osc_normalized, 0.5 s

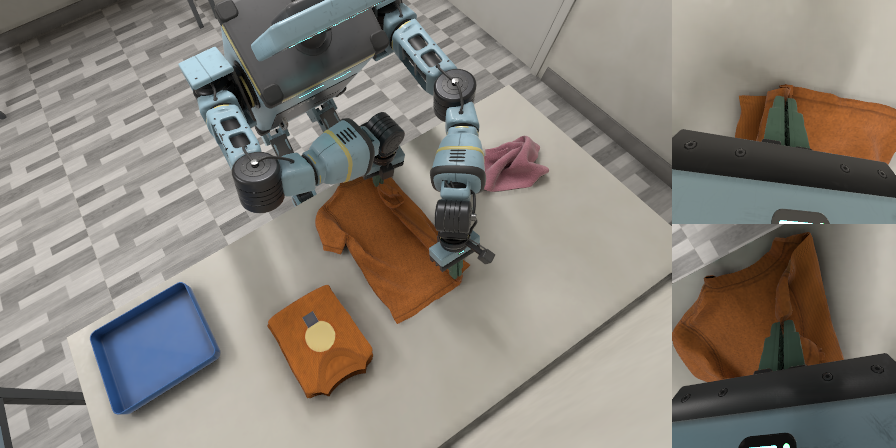R 411 15 67, -2 -3 -100, 15 99 -3, 3. L 727 34 40, 34 -1 -94, -1 -100 0, 2. Base. Camera 867 -329 999, -40 17 -90, 52 85 -7

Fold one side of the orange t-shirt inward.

[-0.001, -0.026, -0.011, -0.011, -0.002, -0.024, 0.99, -0.001, -0.008, -0.006, 0.000, 0.000, 0.000, 0.93, 0.000, 0.000, 0.000]
